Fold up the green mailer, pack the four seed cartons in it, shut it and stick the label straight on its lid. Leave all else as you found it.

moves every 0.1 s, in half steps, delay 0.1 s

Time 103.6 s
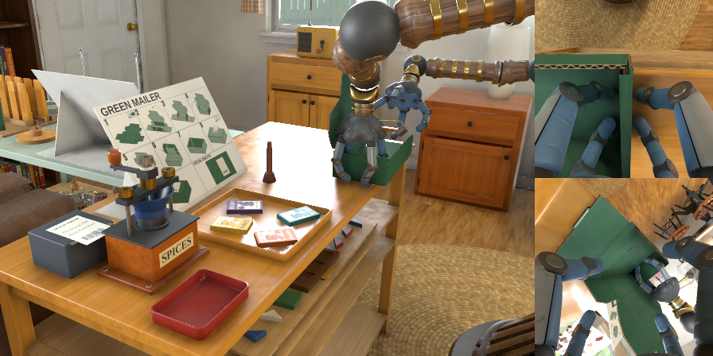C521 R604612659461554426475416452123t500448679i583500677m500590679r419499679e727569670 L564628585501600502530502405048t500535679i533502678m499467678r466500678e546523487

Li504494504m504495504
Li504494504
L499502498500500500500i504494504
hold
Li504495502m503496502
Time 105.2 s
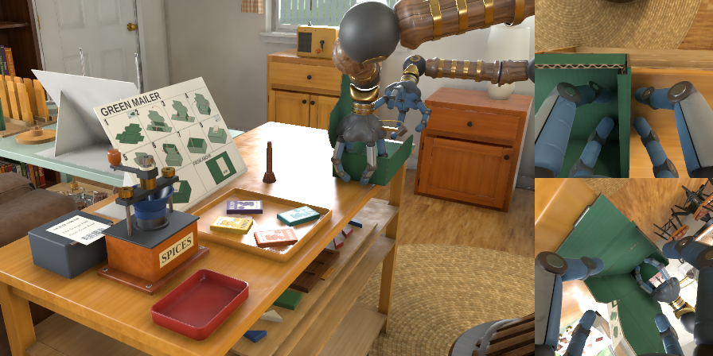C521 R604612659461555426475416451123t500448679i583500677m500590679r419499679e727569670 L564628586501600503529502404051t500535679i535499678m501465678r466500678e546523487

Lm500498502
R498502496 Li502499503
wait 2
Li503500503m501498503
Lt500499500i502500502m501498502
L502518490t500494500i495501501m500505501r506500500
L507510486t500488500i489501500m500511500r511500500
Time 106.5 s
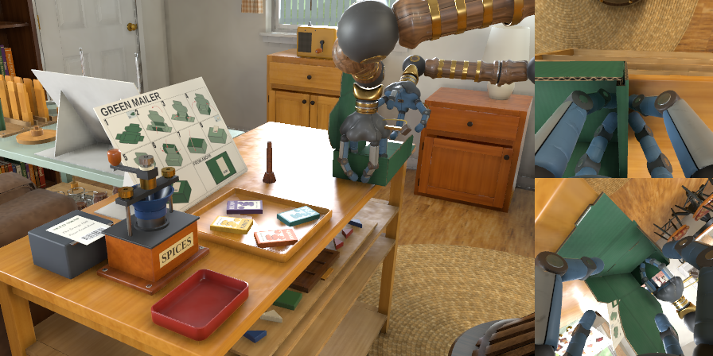C521 R604613659461555426475416451123t500448679i583500677m500590679r419499679e727569670 L566627583500600501530500404020t500519679i521500679m500480680r479500679e546522486

Lt500495497i492500496m500506496r507500497
Lt500490494i485501491m500514491r514500492
Lt500488493i481501490m500517489r516500490
Lt500488493i482501490m499516490r516499490
Lt500488493i482502490m498516491r515498491
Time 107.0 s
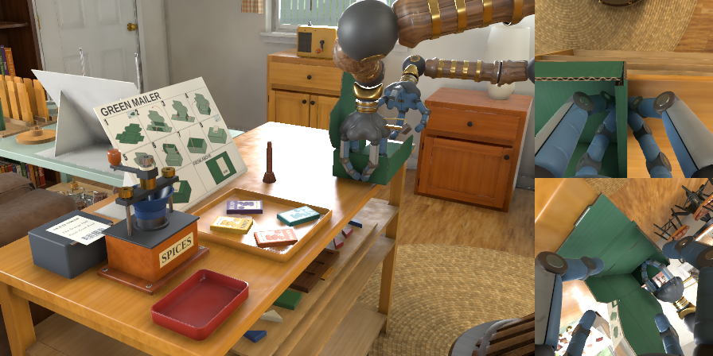C521 R604613659461555426475416452123t500448679i583500677m500590679r419499679e727569670 L566627583500600500530500404012t500515677i516498677m502484677r486502676e546522487

Lm497516491
L505502496500502500500i483504490m497516490r513497492
L509502491500506500500
R501500497 L511500490500508500500e498492501
L511500490500508500500
L510502493500506500500i483506490m497515491r514495492
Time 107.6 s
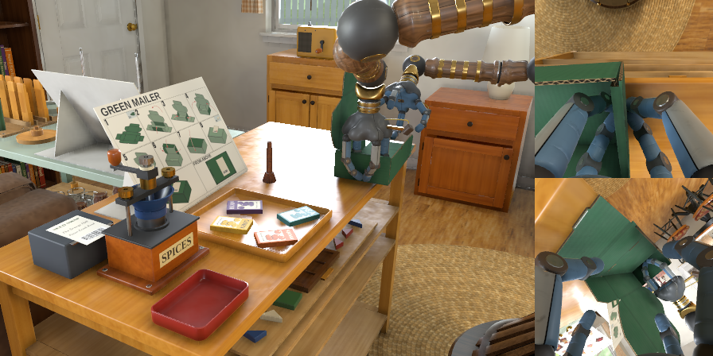C521 R604613659461555426475416452123t500448679i583500677m500590679r419499679e727569670 L568626582500600500525500403011t500515677i516498677m501485676r486503676e546521487

L506502495500504500500
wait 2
Li484504491m498513492r512496493
Lt500495497i493503496m499506497r506497497
Lt500501500i501500500m500499500r499500500
hold
Lt500502500i501500500m500499500r498500500
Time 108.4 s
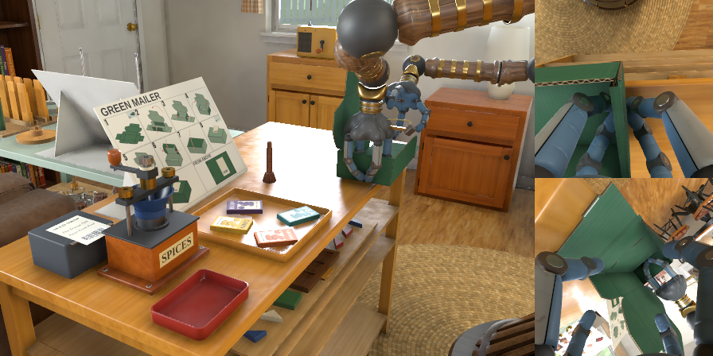C521 R604613659461555426475416451123t500448679i583500677m500590679r419499679e727569670 L569627582500600500523500403015t500517677i518497677m501483677r484503676e546521487

Lt500502500i502501500m499498500r498499500
Lt500504500i504501500m499496500r496499500
Lt500513500i512502500m499488500r487498501
Lt500515501i516502501m499484502r482498502
Lt500513501i513502501m499487502r486498502
hold
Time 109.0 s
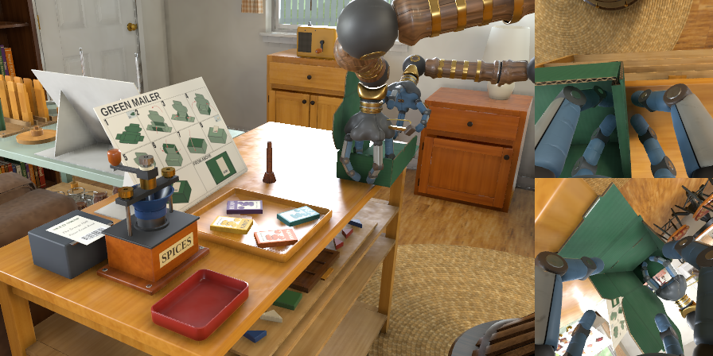C521 R604613659461555426475416451123t500448679i583500677m500590679r419499679e727569670 L569627582500600500523500403044t500532678i532499678m500468678r468501678e546521487

Li502501501
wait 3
L496504502501498502500
L490508507501492502500
L490512507500492500500
L495514503
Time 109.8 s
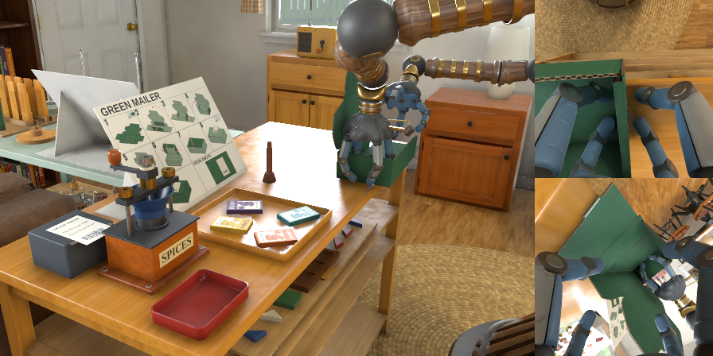C521 R604613659461555426475416451123t500448679i583500677m500590679r419499679e727569670 L567628583500600500526500404049t500535678i534500679m500466679r466500678e546522487

L497518499i501499500
L498522496i501498501m500498501
L497524495m501496502
Li502496502
Li502496503m502495503
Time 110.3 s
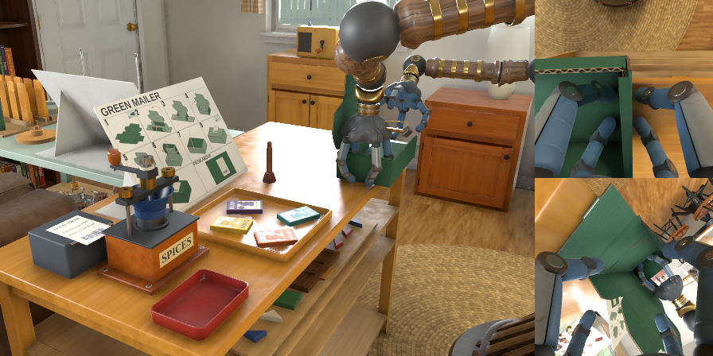C521 R604612659461555426475416451123t500448679i583500677m500590679r419499679e727569670 L567628584501600501527501404047t500535678i534503677m499468677r466500678e546523487

Li502495503m502494503
Ri496500502m500499500r500501500 Li503495503
R496502502499504498500t500506501i490500502m500494500r506501500 Li503494503m502493504
R491504504496508495500t500511500i486500501m500488500r511501500 Lm503493504
R488504508496508495500t500512500i488500500m500488500r511500500 Li503493504m503492505
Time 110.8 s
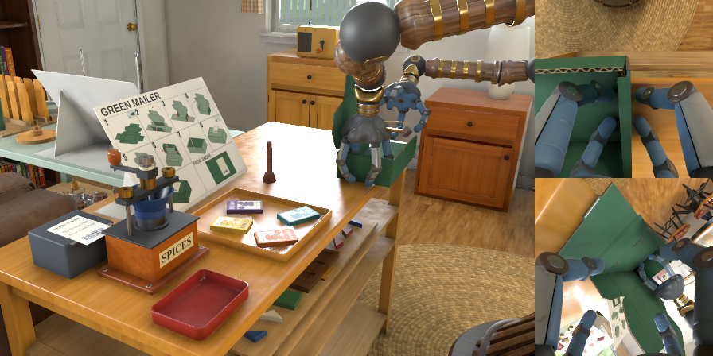C521 R603613660460554426472416453112t500453679i575500679m500585679r424500679e726569670 L567628583501600501527501404047t500535678i534502677m499468677r466500678e546523487

R488504508496508495500t500513500i488500500m500488500r512500500 Li504493504
R488504508497510495500t500512500i488500500m500488500r512500500 Lm503491505
R488504508497510493500t500512500i488500500m500488500r512500500 Li504492503
R488504508495510494500t500513500i488500500m500488500r512500500 Li504492503m503490504
R488504508496510495500t500512500i488500500m500488500r513500500
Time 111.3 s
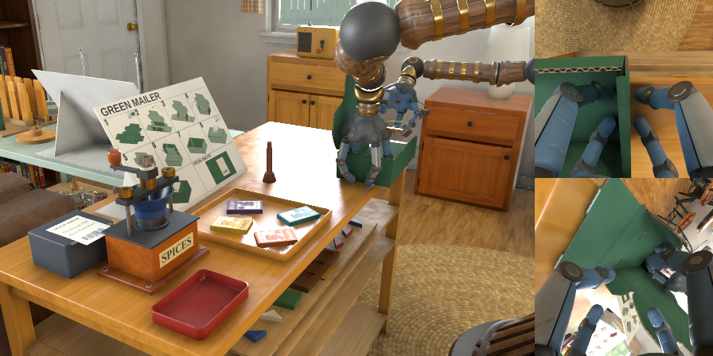C521 R600614662457553427464416460075t500472679i557500679m500567679r441500679e724570670 L567628583501600501526501404048t500535678i534502678m500468678r466500678e546523486

R487504506497510495500t500512500i488500500m500488500r513500500 Lm503489504
R488504508497510495500t500506500i488500500m500488500r513500500 Li505491504m503489505
R488506508496510495500t500504500i487500500m500488500r513500500 Lm503488505
R488506508496510495500i487500500m500488500r513500500
R488506508497510493500i487500500m500488500r513500500
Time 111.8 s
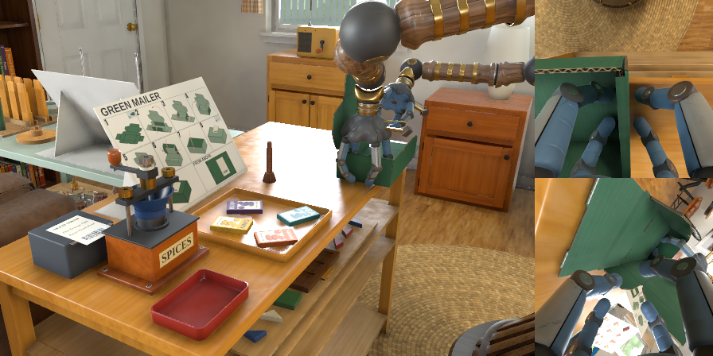C521 R596615665453553429456416467046t500484679i539500679m500550679r460500679e723570670 L567628583501600501526501404048t500535678i534501679m499467678r466500678e546523486

R488504508497510493500i487500500m500488500r513500500e494492507 Li506491503m504488504
R488504508496510495500i487500500m500487500r514500500e494494507
R488504508496508495500i487500499m500487499r514500499 Lm504487504
R488506508496508495500i487500499m500487500r513500499 Li506491503m504487505
R488506508497510495500i493500499m500487500r507500499 Lm504487505
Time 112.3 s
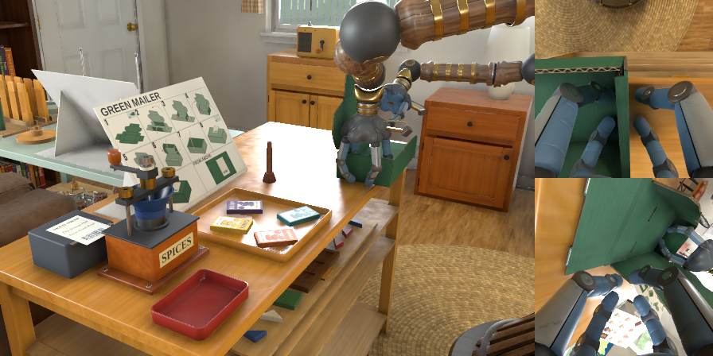C521 R593616668450552431449418474028t500484679i521500679m500531679r479500679e722569671 L567628583502600501527501404049t500535678i534501679m500466678r466500678e546523486

R489504505497510493500i495500500m500488500r505500500 Li507491503
R488504508495510494500i499500499m500490499r501500499 Lm504486505
R488506508496510495500t500505497i493500496m500495496r508500496 Li507490503
R488506508497510495500t500500499i499500500m500497500r501500500 Lm503486505
R492502506498506496500t500501499i499500500m500498500r501500500
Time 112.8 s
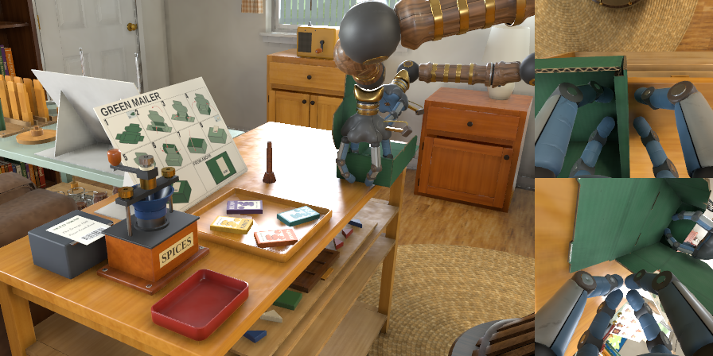C521 R590617670447553434443420482012t500487677i514500677m500519677r487500677e720569671 L567628583501600501526501404049t500535678i535500679m500466678r466500678e546523486

Rt500504498i495500497m500493497r505500497 Lm503485505
R500502500500502500500t500510495i487500492m500486492r513500492
Ri486500492m500486492r514500492
R499502498t500504498i495499497m500495498r506500497
R480506496500502500500t500498501i502499502m500503502r498499501
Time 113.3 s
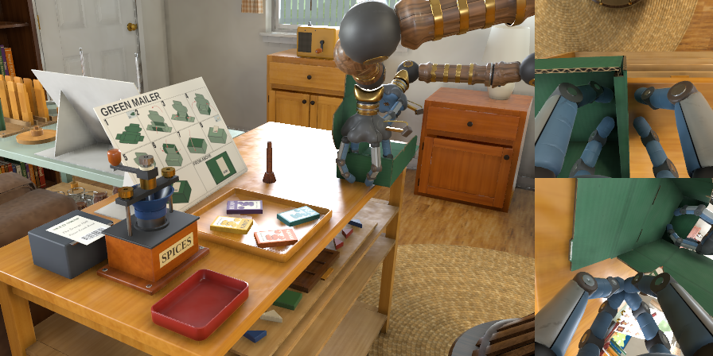C521 R589617670446553435442420484004t500489676i510501675m500513675r490501676e720569671 L567628583501600501526501404049t500535678i535500679m500466678r466500678e546523486

R456510492497506499500t500495502i505499503m500503503r495499503 Lm503484505
R441514488496508500500t500496502m500502503 Lm503484505
R439516487496510500500i503500502m500501502r497500502e457502498 Lm503484506
R442514481496510500500e463502497
R450510475498508501500e471506494 Lm502484506
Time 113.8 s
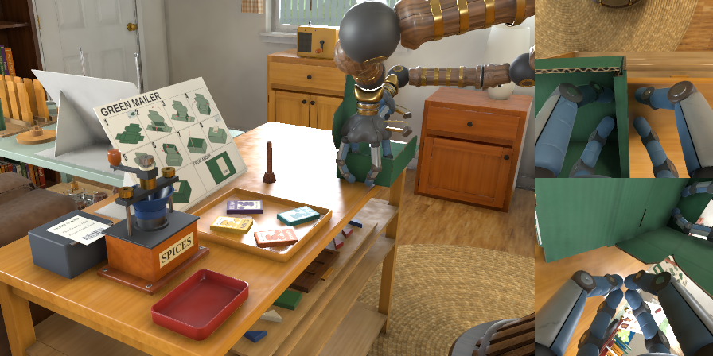C521 R575620667442551436441420491012t500485679i515500679m500516679r485500679e710570670 L567628583501600501526501404049t500535678i535500679m500466678r466500678e546523486

R465508463e484510490
R483506455500504500500e501512488 Lm502483506
R511504462501506497500
R540500477504508494500
R557498489505508491500
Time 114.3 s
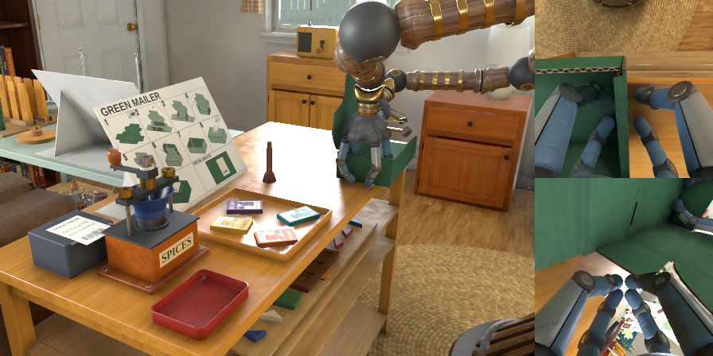C521 R574621659440553440439421493012t500485679i515501679m500516679r485500679e714573667 L567628583501600501526501404049t500535678i535500679m500466678r466500678e546523486

R558498488505508491500
R554498479510504498500e565504492
R548498466520498504500i502498500 Lm502482506
R541498456525494506500
R531498448528490507500i503498501
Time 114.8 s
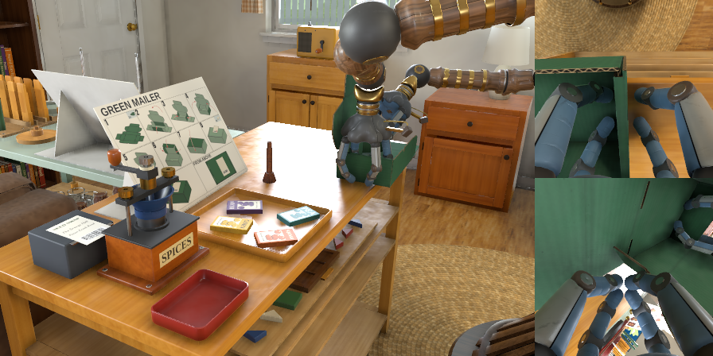C521 R588620652438560450438423484012t500484679i514500678m500516679r485500679e732575663 L567628583501600501526501404049t500535678i535500679m500466678r466500678e546523486

R519498442529492506500 Li507490503
R510500442527494505500 Lm501482506
R499500441521500501500i502500501 Li507490504m501482507
R490500441516508497500i501501501
R477502442509516496500
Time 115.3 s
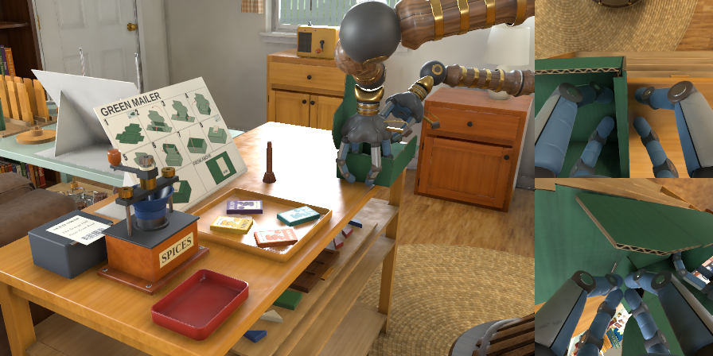C521 R590620637437569464440427466011t500484679i517499679m499515678r485500679e737577660 L567628583501600501526501404049t500535678i534500679m500466679r466500678e546523486

R467502449505522496500i499501500m502501501 Lm501481506
R459502460501526497500m502502501 Li508491503
R455502470499530498500
R463502482500526500500
R477504493502516499500
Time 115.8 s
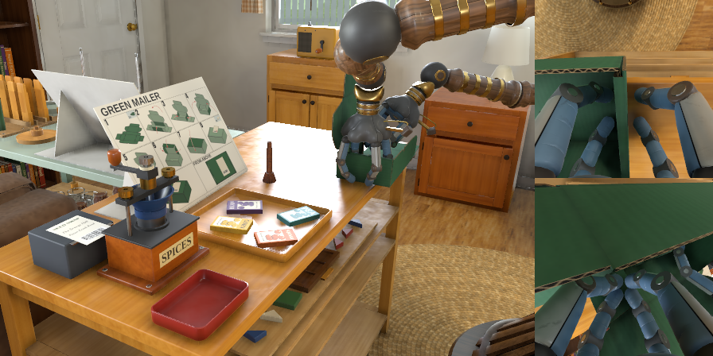C521 R579620628432571480432429480011t500484679i516500679m501515678r485500679e729588649 L567628583501600501526501404049t500535678i535500679m500466679r466500678e546523486

R509502509500494500500m499502501 Li508491503m501480506
R546502522500470500500
R560502542499462503500 Lm500480506
R553500561495464504500
R539492572491474504500m499500500
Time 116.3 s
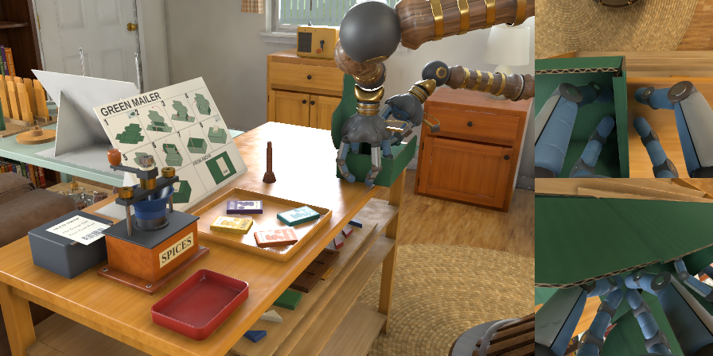C521 R589620635437570466439428467012t500484679i516500679m500516679r485500679e737577661 L567628583501600501526501404049t500535678i535500679m500466679r466500678e546523486

R526484578486484504500
R534466553495488498500
R549442514507488492500e526446541
R562438482515492489500e537444536
R569450468514498487500e545454521 Li508493502m500479505
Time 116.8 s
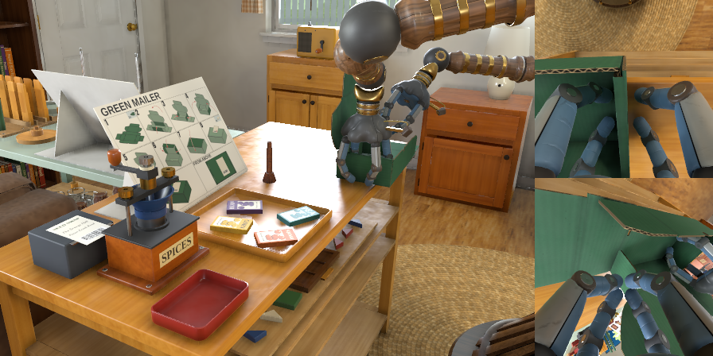C521 R601608644444572459440431460012t500484679i516500679m500516679r485500679e744564670 L567628583501600501526501404049t500535678i535497679m500466679r466500678e546523486

R575470458509506487500e553474499
R579488452503512488500e560488483 Li507497502
R580498449500516487500 Li507498503
R579504447500516487500 Li506498504m500478507
R556524460500512491500e545484488 Li506499504
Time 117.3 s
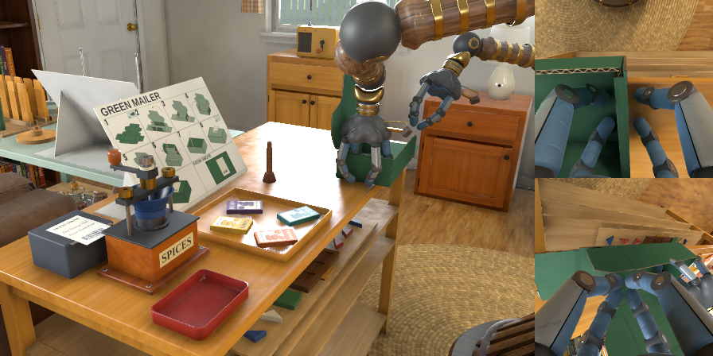C521 R622604632448580469428440464012t500484679i516500679m500516679r485500679e761561665 L567628583501600501527501404049t500535678i536493678m500466678r466500678e546523486

R526550479499506494500e520464519 Li506500504
R506564495e497454537 Li506501504
R497564504e491476522 Li506502504
R485544516496500497500e478496515 Li506503504
R469518528492502493500 Li506503504
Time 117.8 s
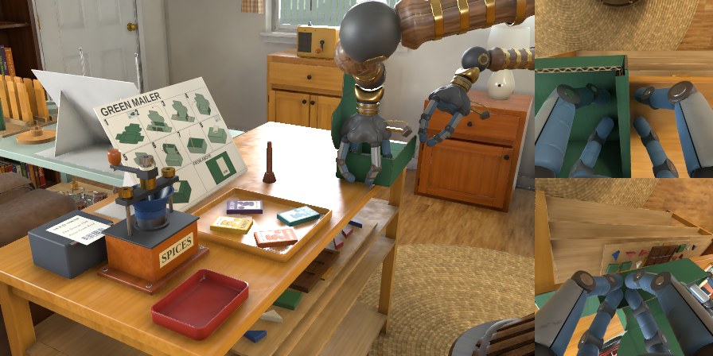C521 R624618632450581469426442467012t500484679i516500679m500516679r485500679e761554670 L567628584501600502527502404052t500535678i535495679m500463679r466500678e546523486

R454504533490502489500 Li506504504
R447500527487500486500 Li507505503m499483505
R443500511484500485500m499500500 Li507506503m499484505
R442500494483502484500 Li507507503m499485505
R443500478482508482500m498502501 Li506507503m499486505
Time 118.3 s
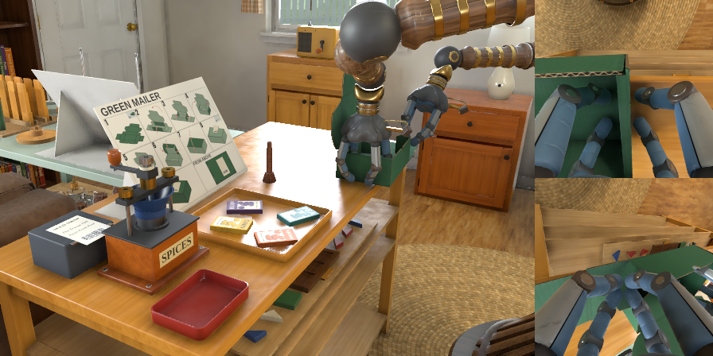C521 R611618636460582459418448476010t500484679i516500679m501514678r485500679e741554679 L567628584500600503527502404054t500535678i535497679m500461680r466500678e546523486

R445500468483514479500 Li506508503m499488505
R454500460491510482500m499503502 Lm499489505
R462500447501502488500i503505501m500503501 Li508508503m501489505
R469502444513492494500t500502499i504507502e428486516 Lr500499500
R475504443518482496500i506512502m501501500e424474521 Lt500499500i511502504m505485506
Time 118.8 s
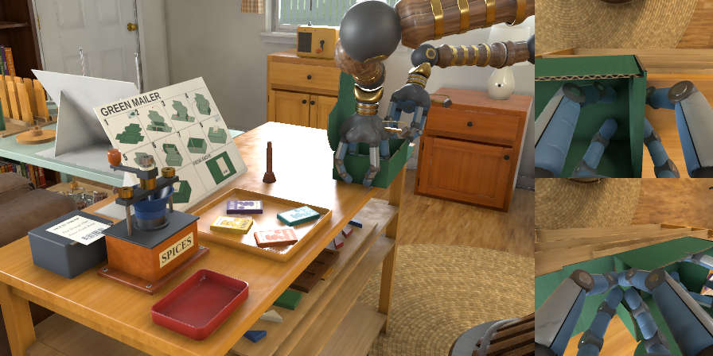C521 R602617628472585456411459479018t500479681i512486677m499516679r485500679e722553683 L565628583499600501527502404053t500538679i532506678m496465679r462504679e546522486

R481506451518482496500t500505498i508516503m501500500e432480515 Li512500504m506486506r504495500
R486508460514490498500t500506497i509520503e450490506 Lt500495499m505486505r504494499
R495512485502510499500t500504498i509518504m500499500 Lt500493498i511499504m503486505r504494499
R507508523485528505500i507512503 Lt500493498i511498504m503486505r504494499
R523504549481526511500i504507502 Lt500492498i511497504m502487505r504494499
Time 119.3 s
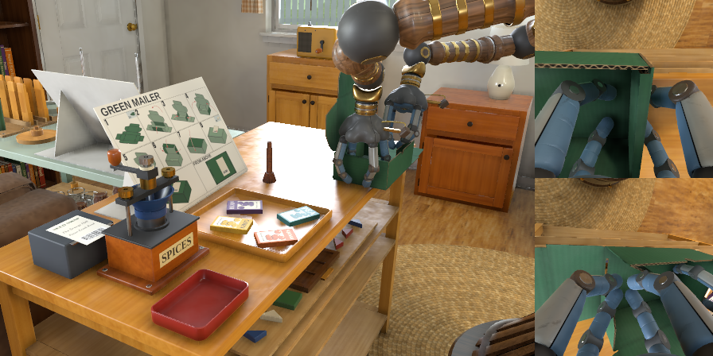C521 R599618624473587458411461476013t500483679i519506679m500516679r485500679e718552683 L565628582499600502526502404055t500538680i534506679m501464679r464502679e546522485

R538502562488514512500i501505501 Lt500492498i511496504r504494499
R544496561497500517500i499502500 Li511495504m502489505
R543492557505488524500t500501500i497493499e584494487 Lt500493498i511495504
R538490553507484528500i496490499 Li511494503m502491504r504495498
R532490549505484529500i496490499 Lm502492503
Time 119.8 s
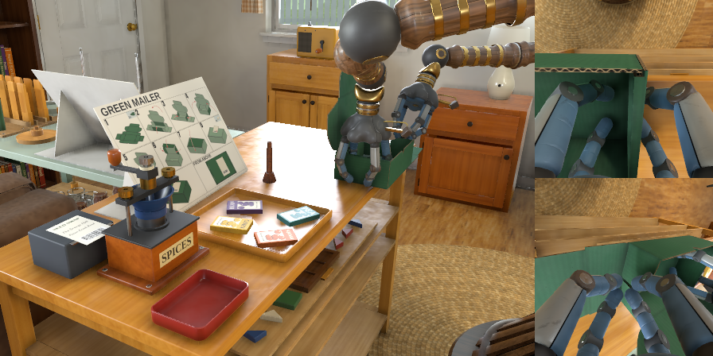C521 R609615640458579455421444476012t500484679i518505680m500516679r485500679e742554678 L566628583499600503527503404054t500534679i536501679m501461680r465499679e546523486

R525492543503486530500 Lt500494497i509495503m502494503
R524492542501486530500 Lt500495497
R523490540499486531500 Li507496503m501496503
R522490543499484531500
R521492541501484530500 Li507495503m501497503r504497498
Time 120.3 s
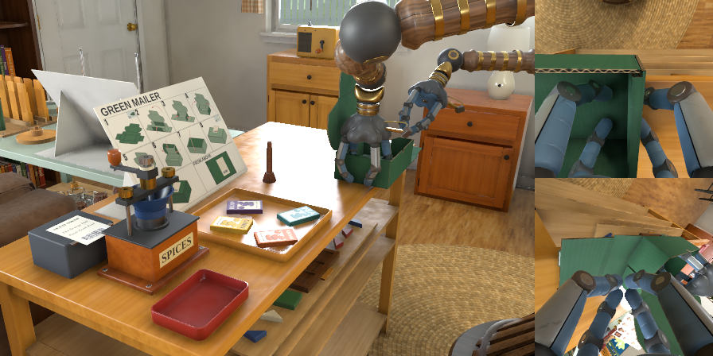C521 R616612651444565448444424466012t500484679i516500679m500516679r485500679e757560668 L566628583500600503527503404054t500534679i537501679m500461680r465499679e546523485

R521492541501486530500e519524469 Lt500495498i506495503m501498503
R515496528499490521500 Lm501499503
R508500512500496509500 Lm501500502
Li505494503
Lm501501502
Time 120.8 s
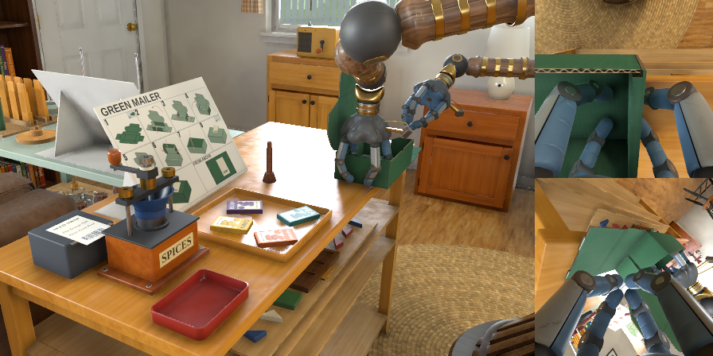C521 R619610658438555444459417462012t500484679i516500679m500516679r485500679e760564663 L566628583500600503527503404054t500535679i537501679m500461680r465500679e546523485

Lm501502502
R499502498 Li504494503m501503502
Li504493503r505497498
R497504499 Lm501504501
hold
Li504492502m502505500
Li503492502m502506500r506496498
hold
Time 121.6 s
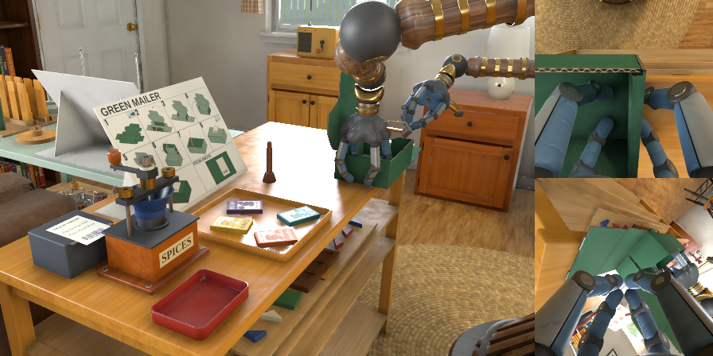C521 R618610658438556444459417462012t500484679i516500679m500516679r485500679e760564663 L566628583500600503526503404054t500535679i536501680m500462680r464500679e546523485

R509508500t500496500i504500500m500504500r496500500 Lm502507500
R531524505t500491500i509500500m500509500r490500500 Lm502507499
R546542509500504500500t500486500i515500500m500515500r485500500 Li503494502m502508499
R542552509t500483500i518500500m500518500r482500500
R528554502t500482500i519500500m500519500r481500500e513510481 Li503497501m502509498
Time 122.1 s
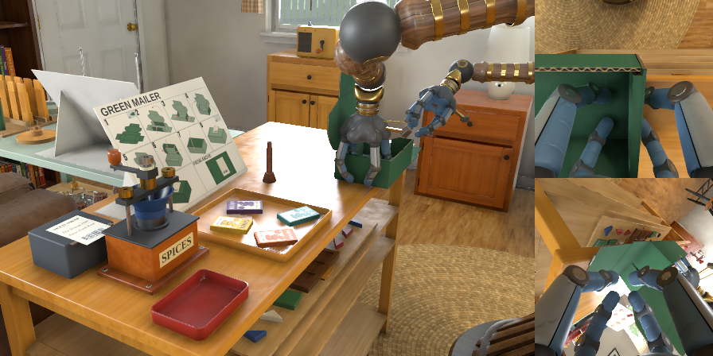C521 R626618659437555445459417463038t500471679i528500679m500528679r472500678e765567657 L566628583500600503527503404054t500536679i535496679m500462680r465501679e546523485

R510556498t500485500i517500500m500516500r483500500 Lt500493497r506495498
R494550492501500497500t500490500m500511500 Li503499502
R481530478 Lt500493498m501507499r506495498
R475510470 Li502501503
R472502464 Lm501502500
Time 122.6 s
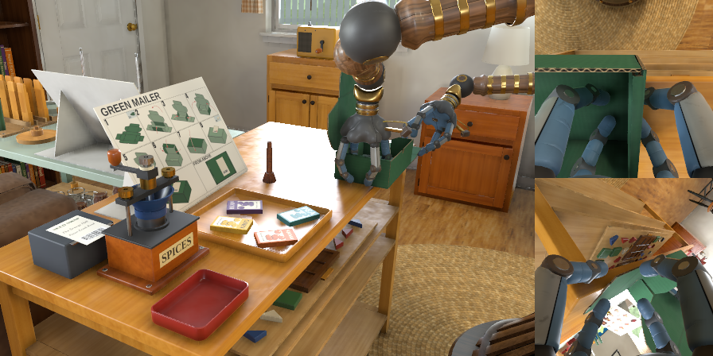C521 R624628656438556445458417463070t500455679i545500679m500544679r455500678e763570655 L566628583501600502527501404044t500534679i535493678m501471678r465499679e546523486

R474490468 Li502502503m501500500r507496498
R482462480498502501500 Li502503503m500498500r507497498
R489432490e506480517 Lt500495498i502504503m500497500
R491422491497500504500e508474521 Li502505503m500496501
R487422486e502480519 Lm500495501
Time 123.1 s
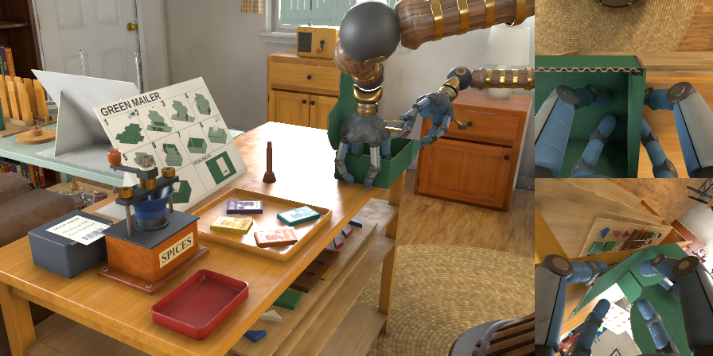C521 R619615651437555445458416465071t500454679i545500679m500545679r455500678e763568658 L567628583502600501527500404045t500534679i535493678m501470678r465499679e546523486

R482426480498500505500t500501500e497486517 Li503507504
R477430471496500506500 Lm499494502
R474434464t500503499 Lt500496498i503508504
R471440456495500504500 Li503509504m499495503r507498499
R467448449 Li503510504m499494503
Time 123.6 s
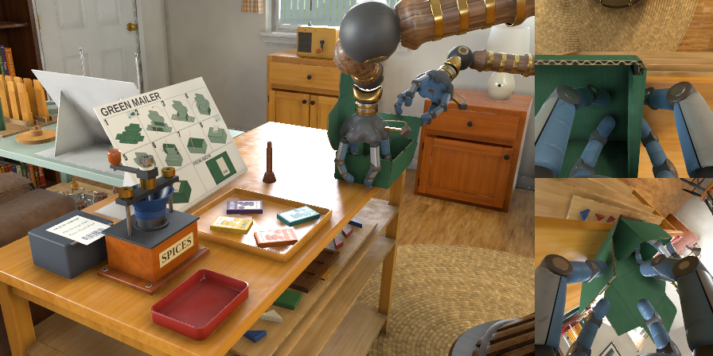C521 R613596643435551444461414467071t500454679i545500679m500545679r455500678e761565662 L566628583502600501527500404048t500535679i535494678m500468678r465500679e546523486

R465456441495498504500e476502514 Li503511503m499494502
R463464436496500506500t500503499e472504511 Li503512503m499493502r507497498
R467474440 Li503512503r507497497
R479486457497500504500t500502500 Li503513503m499493502
R497500488 Li503514503
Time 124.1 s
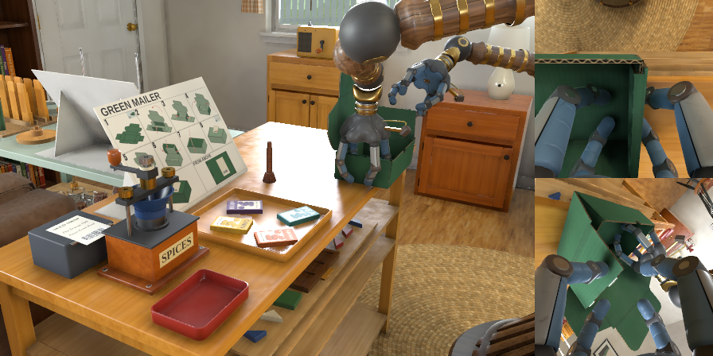C521 R605587628434548443464412469069t500456678i545500679m500545679r455500678e755566664 L566628583502600501527501404050t500535679i535495679m500466678r465501679e546523486

R520518533502500499500 Li503515503
R537532564503500496500 Li503516502r507496497
R543544577503500496500t500499500 Lt500494497i503517502
R544546574503500496500e525492492 Li504516502m499494503
R546538573503500496500e523486498
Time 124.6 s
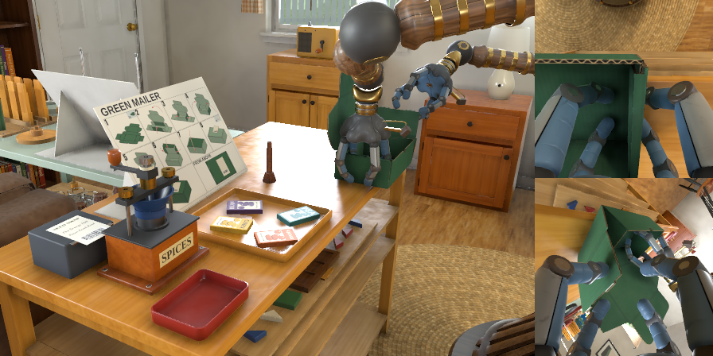C521 R613595643434550444462414467069t500456679i545500679m500545679r455500678e761565661 L566628583501600501527501404051t500535679i533503678m500465678r466501679e546523486

R547524575502500495500t500499500e520480504 Lt500494498i506511503
R540508576498500490500e509474518 Li507508503r506495497
R529506570491502482500e492466535 Lt500494498i507508503
R506524555481504469500e464464550 Lt500494498i508503504m499495504
R487542537475506461500e439466558 Li509501504r506496498
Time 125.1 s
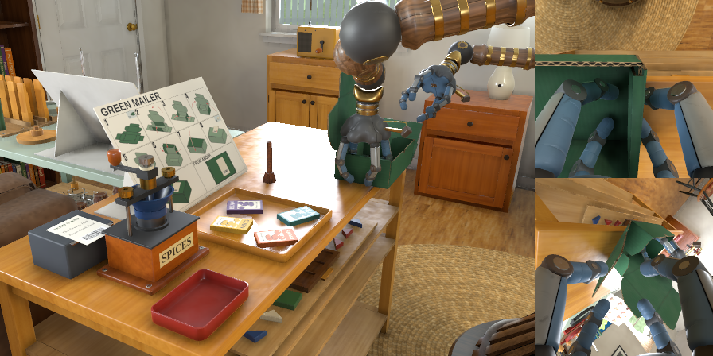C521 R622600662441555441449418474070t500455679i545500679m500545679r455500678e761558667 L566628583500600502527501404051t500535678i532510678m500464678r465500679e546523486

R478550528473508457500e427470557 Li509498505
R480550527472508456500e422476550 Li509496505
R480550527471508458500e417480544 Li510495505
R482546522476506463500 Lt500494499i510493505
R490526511488504479500 Lt500495499i511492505
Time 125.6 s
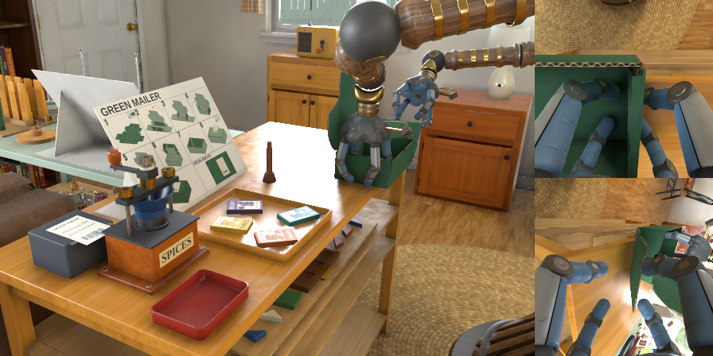C521 R618613670459557429420440498070t500455679i545500679m500545679r455500678e740552680 L566628583500600502527502404050t500534679i532510678m500464679r465500679e546523486

Li512491505
R502500499502500499500 Lt500495498i512489505m499496504
R501502497 Li512488505
Lt500496498i512489504m499497503
R497512493504500498500 Li512491504
